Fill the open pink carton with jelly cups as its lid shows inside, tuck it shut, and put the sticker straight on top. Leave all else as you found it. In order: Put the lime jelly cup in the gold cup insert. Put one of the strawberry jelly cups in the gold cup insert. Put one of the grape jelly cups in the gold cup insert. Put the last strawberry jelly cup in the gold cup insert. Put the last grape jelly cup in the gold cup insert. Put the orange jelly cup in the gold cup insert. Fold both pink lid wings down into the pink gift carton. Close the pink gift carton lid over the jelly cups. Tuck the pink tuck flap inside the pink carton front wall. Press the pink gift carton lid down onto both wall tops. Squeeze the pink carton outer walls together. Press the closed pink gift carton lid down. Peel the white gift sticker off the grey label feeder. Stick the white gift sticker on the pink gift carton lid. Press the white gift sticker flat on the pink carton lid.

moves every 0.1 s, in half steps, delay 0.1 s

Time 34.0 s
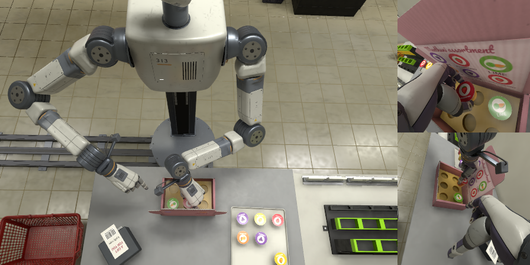C567 R444754309500600500589500454072t515488623i515606624m506544575r490540566l479539560e360699371 L498772291492599492429500570024t515481624i515428625m506455562r490458556l478458551e557732354

hold
hold
hold
L500514500
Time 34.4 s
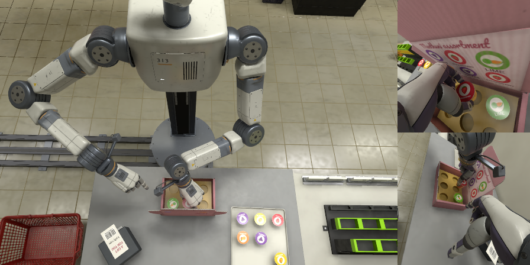C567 R444753309500600500589500454072t515488623i515606624m506544575r490540566l479539560e360699371 L498773291492599491429500570024t515481624i515428625m506455562r490458556l478458551e556732354

L501530503
L501536503
L499534502
L500532500
